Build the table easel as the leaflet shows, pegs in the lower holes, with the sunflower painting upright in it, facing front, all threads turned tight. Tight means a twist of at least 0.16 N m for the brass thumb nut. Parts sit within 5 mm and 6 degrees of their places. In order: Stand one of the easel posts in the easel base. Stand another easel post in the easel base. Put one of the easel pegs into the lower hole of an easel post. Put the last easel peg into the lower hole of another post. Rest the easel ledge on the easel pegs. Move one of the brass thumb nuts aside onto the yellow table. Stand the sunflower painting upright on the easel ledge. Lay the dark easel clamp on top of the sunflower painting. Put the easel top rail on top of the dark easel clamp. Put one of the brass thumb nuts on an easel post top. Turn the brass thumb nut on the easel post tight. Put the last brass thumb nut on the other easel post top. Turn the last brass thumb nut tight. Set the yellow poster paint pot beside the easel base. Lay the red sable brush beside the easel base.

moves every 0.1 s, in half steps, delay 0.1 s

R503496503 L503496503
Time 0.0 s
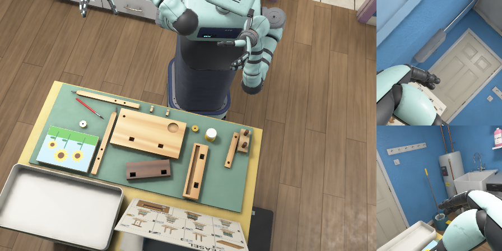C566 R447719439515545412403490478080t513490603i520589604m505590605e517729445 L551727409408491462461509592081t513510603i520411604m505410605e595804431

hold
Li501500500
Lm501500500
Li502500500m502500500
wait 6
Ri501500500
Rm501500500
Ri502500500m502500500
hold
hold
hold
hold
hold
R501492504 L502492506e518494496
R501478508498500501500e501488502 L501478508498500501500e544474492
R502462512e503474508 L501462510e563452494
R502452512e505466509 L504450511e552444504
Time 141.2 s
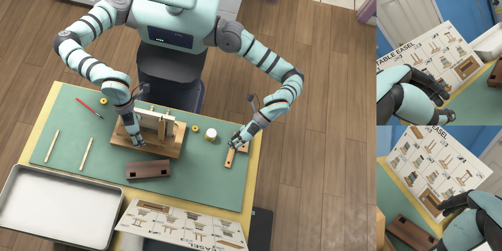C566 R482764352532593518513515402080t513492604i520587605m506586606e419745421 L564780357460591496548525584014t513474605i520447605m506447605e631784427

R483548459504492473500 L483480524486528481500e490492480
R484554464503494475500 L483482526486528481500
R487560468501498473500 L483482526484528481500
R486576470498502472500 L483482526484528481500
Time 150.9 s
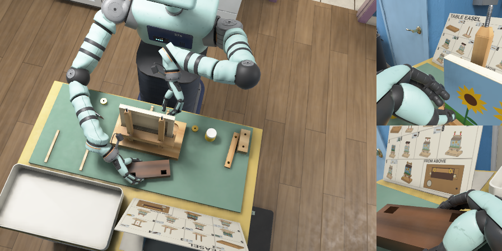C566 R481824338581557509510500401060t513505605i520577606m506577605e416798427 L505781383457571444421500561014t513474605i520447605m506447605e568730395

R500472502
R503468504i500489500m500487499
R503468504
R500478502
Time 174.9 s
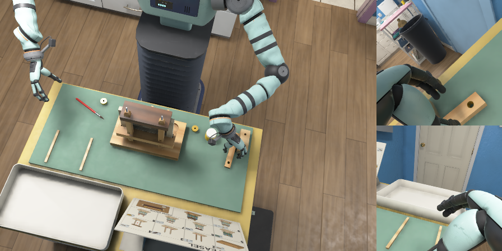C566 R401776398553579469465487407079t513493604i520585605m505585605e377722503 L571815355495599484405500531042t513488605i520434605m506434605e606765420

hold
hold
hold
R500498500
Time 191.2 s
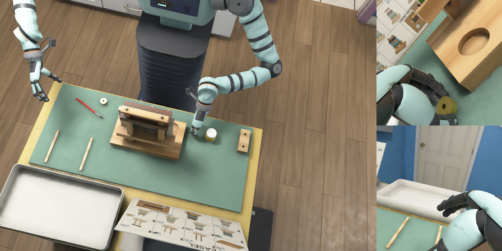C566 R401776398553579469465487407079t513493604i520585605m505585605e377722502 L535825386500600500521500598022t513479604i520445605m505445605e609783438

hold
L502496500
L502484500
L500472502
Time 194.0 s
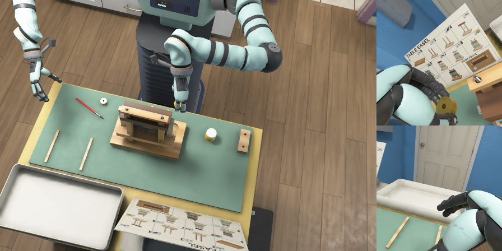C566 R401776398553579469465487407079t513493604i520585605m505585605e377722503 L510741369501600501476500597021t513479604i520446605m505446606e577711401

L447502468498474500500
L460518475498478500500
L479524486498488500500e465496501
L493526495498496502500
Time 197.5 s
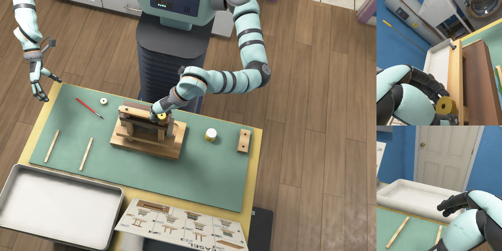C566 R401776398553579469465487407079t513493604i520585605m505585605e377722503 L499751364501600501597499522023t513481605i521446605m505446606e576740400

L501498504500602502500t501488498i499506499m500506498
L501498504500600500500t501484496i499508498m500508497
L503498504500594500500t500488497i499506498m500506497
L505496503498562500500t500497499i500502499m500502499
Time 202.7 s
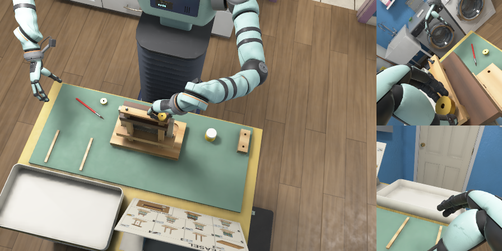C566 R401776398553579469465487407079t513493604i520585605m505585605e377722503 L500751364502600501599498513028t513481604i521441605m505440606e581735400

L500498502498392502500t500502500
L500498502500392500500
L500496502500390500500
L502496502498390500500
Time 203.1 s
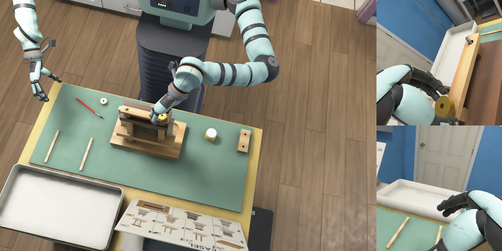C566 R401776398553579469465487407079t513493604i520585605m505585605e377722503 L500751364501600501558498582034t513484604i521437605m505438606e582725400

L502496502498390500500
L500496502498390500500
L500494502500392498500
L502494502500398498500t500497500i499503500m500503500
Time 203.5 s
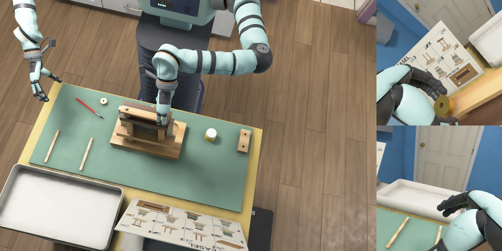C566 R401776398553579469465487407079t513493604i520585605m505585605e377722503 L499751364500600501478499598034t513484604i521437605m505437606e566709401

L504494501498430498500t500495500i499506500m500506500e436460515
Lt500495500
L503496504502530500500t500496500i500506500m500506500
L505498503502574500500t500496500m500500499
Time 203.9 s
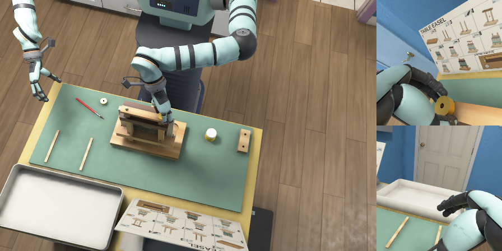C566 R400776398554579469465487407079t513493604i520585605m505585605e377722503 L499751364500600500444500583025t513480604i520442605m505442606e561705402

L505498503500592502500t500496499i500502499m500503498
L505498503500598502500t501486496i499506498m500507497
L503498504500598500500t502477492i499511496m500512496
L500498502500598500500t501477492i499512497
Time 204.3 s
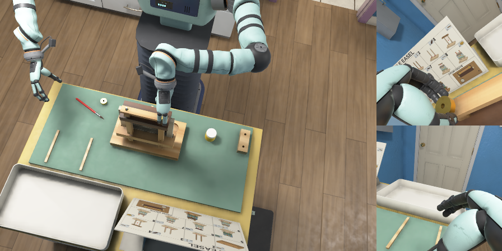C566 R401776398553579469465487407079t513493604i520585605m505585605e377722503 L500751364501600501510499599022t514478604i520444605m505443605e577720400

L502498502500598502500t501477492i499512497m499513496e542570504
L504496501500598502500
L504498501500596502500t500480493i498510497m499511496
L502498502502596502500t500483495i498507498m500509497
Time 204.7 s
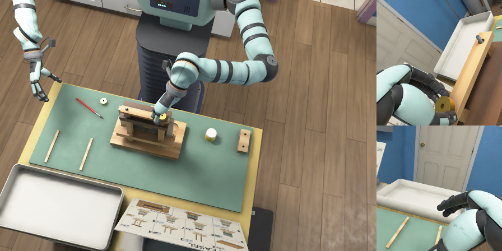C566 R401776398553579469465487407079t513493604i520585605m505585605e377722503 L500751364501600500574499567020t514477604i521446605m504444605e584732401

L502498502502598502500t499486496i498505498m501507497e473530497
L502498502500598502500t499489497i499504499m501506498
L502498502500596502500t498490497m501505498
L500498502500596500500t498491497
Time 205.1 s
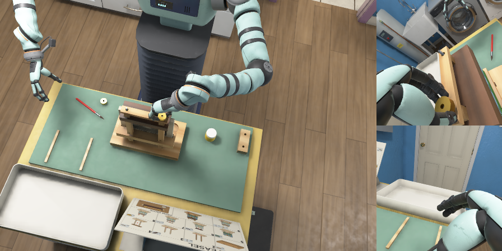C566 R401776398553579469465487407079t513493604i520585605m505585605e377722503 L500751364501600500600499499021t514478604i520445605m505444605e576736400

L500496502500596500500t498491498i499504499
L503496504500590500500t499493498i499503499m500504498
L503496504500558500500t500497500i500501500m500501500
L503496504500518498500t501500500i500499500m500499500
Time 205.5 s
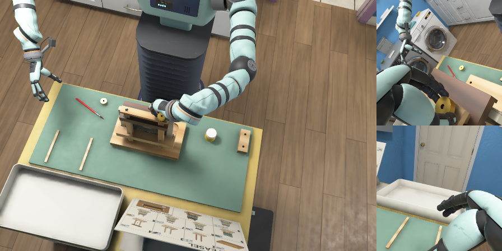C566 R400776398553579469465487407079t513493604i520585605m505585605e377722503 L500751364499600501578501437022t513478604i520445605m505444605e560729399

L503496504500462498500t501501500i500498500m500499500
L505498503500414498500t500501500i500498500m500498500
L507498503500392498500t500502500i500497500m500497500e587540505
L505498503498388500500t500505500i500495500m500494500
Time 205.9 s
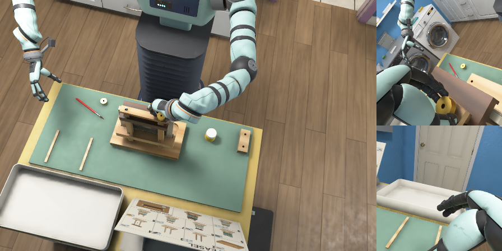C566 R401776398553579469465487407079t513493604i520585605m505585605e377722503 L500751364502600501598498481026t513480604i520442605m505441605e573735399

L500496502498390502500t500504500i500495500m500496500
L498496502498390502500
L498496502498390502500e523470504
L501496504498392502500t499501500
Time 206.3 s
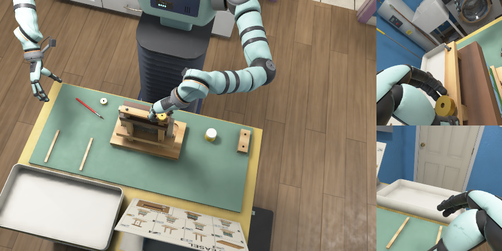C566 R401776398553579469465487407079t513493604i520585605m505585605e377722503 L500751364502600501586498552034t513484604i520437605m505437605e584731401

L502498502500392502500
L502498502500390500500
L500496502498390500500
L500494502498390498500
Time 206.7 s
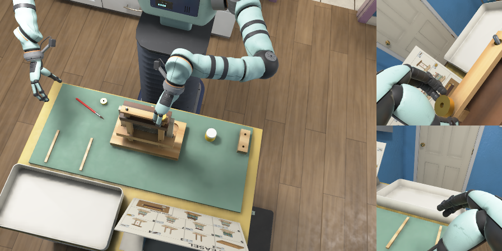C566 R401776398553579469465487407079t513493604i520585605m505585605e377722503 L500751364500600501510499600035t513484604i520437605m505437605e576718400

L502494502500390498500
L502494502500396498500t500497500i500503500m500503500
L502494502498430498500t500495500i500505500m500506500
Li500505500
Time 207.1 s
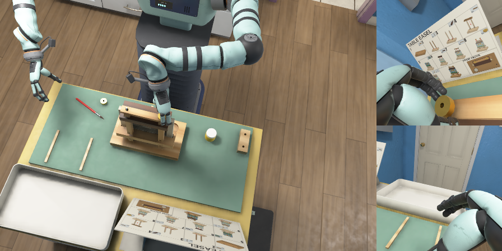C566 R400776398553579469465487407079t513493604i520585605m505585605e377722503 L499751364500600500446500584033t513484604i520438605m505438606e559703403

L505498503502530500500t500495500i500505500m500506500e524530489
L505498503502576502500t500496500i500504500m500500499
L505498503500594502500t500498500i500501500m500501499
L505496503500598500500t500491498i499504499m500505498
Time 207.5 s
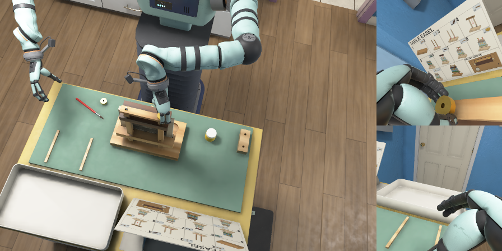C566 R401776398553579469465487407079t513493604i520585605m505585605e377722503 L499751364500600501474499596024t513479605i520443606m505443605e570713400

L503498504500598500500t501482494i499509497m499510497
L501498504500598502500t502477492i498512496m499512496
L502498502500598502500t501479493
L504496501500598502500i498512497m500511496
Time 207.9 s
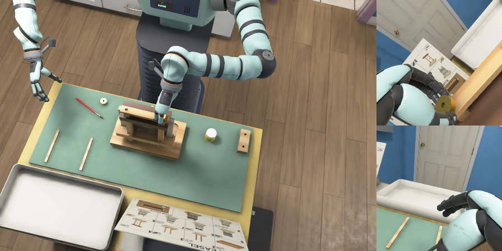C566 R401776398553579469465487407079t513493604i520585605m505585605e377722503 L500751364501600500553499585020t514477604i520444605m504445605e582727400

L504496501500598502500t500481494i499511497
L502496502500596502500t500482494i499510497m501509497
L502496502500596502500t500484495i499509497m500508497e471532498
L502498502500598502500t500486496i499507498m500507498
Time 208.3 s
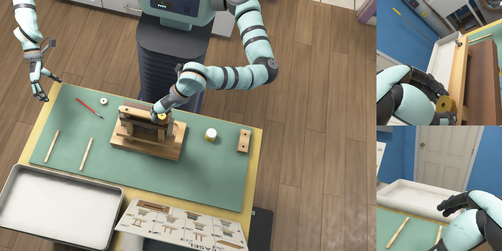C566 R401776398553579469465487407079t513493604i520585605m505585605e377722503 L500751364501600500593499536020t513477604i520445605m505445605e581735400

L502498502500598502500t499488496i499506498m500506498
L502496502500596500500t499489497
L502496502500596500500t499490497
L501496504500590500500t500488497
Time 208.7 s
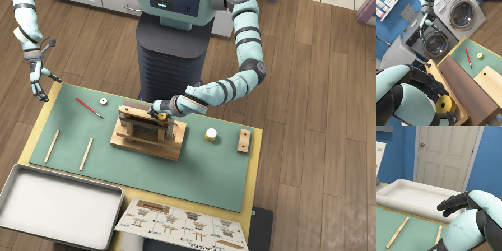C566 R401776398553579469465487407079t513493604i520585605m505585605e377722503 L500751364500600501593500464021t513478604i520445605m505445605e567732399

L501496504500554500500t500487497
L503496504498518498500t500486496i499507498m500507497
Lt500485496
hold
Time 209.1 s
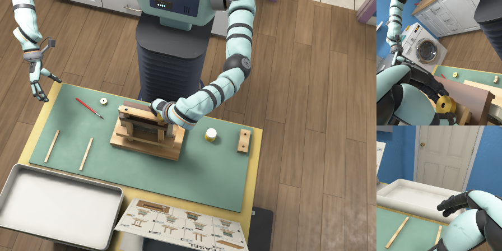C566 R400776398553579469465487407079t513493604i520585605m505585605e377722503 L500751364500600500576500435021t513478604i520445605m505445605e560729399

Lt500488497i499506499m500506498
Lt500490498i499505499m500505499
hold
L503496504500502500500t500495499i500502499m500503499
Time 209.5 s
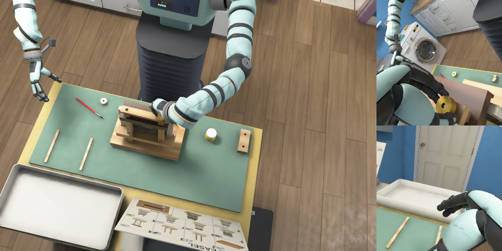C566 R401776398553579469465487407079t513493604i520585605m505585605e377722503 L500751364500600500576500435021t513478604i520445605m505444605e560729399

L503496504500504500500t500499500i500500499m500500499
L502496502500480500500t500501500i500499500m500499500
L502498502500434500500t500501500i500498500m500498500
L505498503500402500500t500502500i500498501m500498500
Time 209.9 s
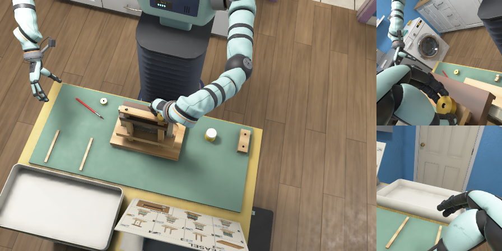C566 R400776398554579469465487407079t513493604i520585605m505585605e377722503 L499751364501600500588499453025t512480605i520443605m505443605e566732399

L507498503500392500500t500502500i500497500m500497500e583532508
L505498503498390502500t500505500i500495500m500495500
L501496504498390502500t500504500
L499496504500390502500e534476506
